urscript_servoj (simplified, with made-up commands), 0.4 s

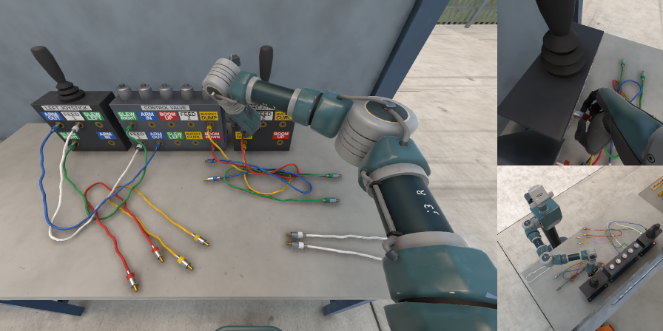R joints 93 11 -89 72 -113 97 -19, 667 26 119, 40 35 -85, 0 -93 -38, 3, tips 14 38 103, 17 67 108, 6 45 63, -10 43 56, -22 42 51. Torso joints 650. Base. Head 0 47. Camera 135 -2 511, 68 0 -73, 0 -100 0
servoj([1.6155, 0.1938, -1.5503, 1.2567, -1.9786, 1.6968, -0.3376])
rq_move(248)
set_thumb([0.014, 0.038, 0.103])
set_index([0.017, 0.067, 0.108])
set_middle([0.006, 0.045, 0.063])
set_ring([-0.010, 0.043, 0.056])
set_little([-0.022, 0.042, 0.051])
set_torso([0.650])
set_base([0.000, 0.000, 0.0000])
set_head([0.0002, 0.8210])

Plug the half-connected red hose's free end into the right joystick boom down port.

servoj([1.6892, 0.2703, -1.5115, 1.4069, -1.9200, 1.7942, -0.3174])
rq_move(236)
set_thumb([0.014, 0.032, 0.105])
set_index([0.017, 0.067, 0.107])
set_middle([0.006, 0.044, 0.065])
set_ring([-0.010, 0.042, 0.058])
set_little([-0.022, 0.041, 0.052])
set_base([0.000, 0.000, -0.0005])
